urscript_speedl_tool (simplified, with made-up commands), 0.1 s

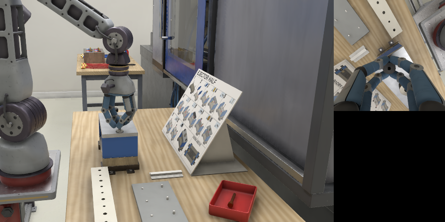R -138 345 1054, 0 100 0, -94 0 34, 0, tips 19 -8 145, 18 8 146, -18 6 146, -18 -8 146. Base. Camera 1353, 1 28 96, 100 -2 0

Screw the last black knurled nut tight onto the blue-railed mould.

speedl(in_tool([0.009, 0.004, 0.024, 0.00, 0.00, 0.00]), a=5)
rq_move(255)
set_thumb([0.000, 0.000, 0.000])
set_index([0.000, 0.000, 0.000])
set_middle([0.000, 0.000, 0.000])
set_ring([0.000, 0.000, 0.000])
set_base([0.000, 0.000, 0.00])
